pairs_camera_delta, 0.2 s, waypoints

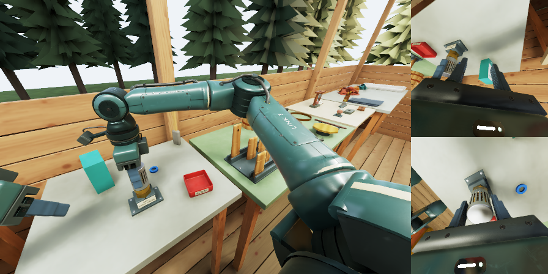R -194 111 404, 0 87 49, -38 -46 80, 53. L -297 133 258, 0 52 85, -100 0 0, 53. Base. Camera 1205, 0 -87 -50

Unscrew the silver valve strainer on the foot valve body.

R: position x=+0 y=+0 z=+0 rotation rx=+0.0 ry=-0.1 rz=+0.0 grip=-15 | L: position x=+0 y=+0 z=+0 | base forward=+0 left=+0 turn_left=+0.0
